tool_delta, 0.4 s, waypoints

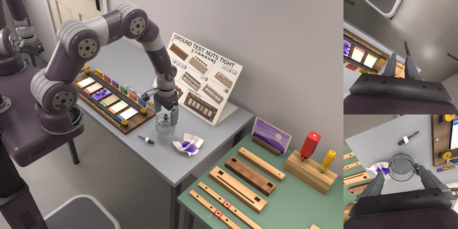R -6 869 938, 0 100 0, -63 0 77, 94. L -616 830 1234, 1 100 0, -94 1 33, 26. Base. Camera 1828, 1 68 74, 100 -2 0

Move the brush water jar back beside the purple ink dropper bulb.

R501501500500500500500 L500501500 B500500500
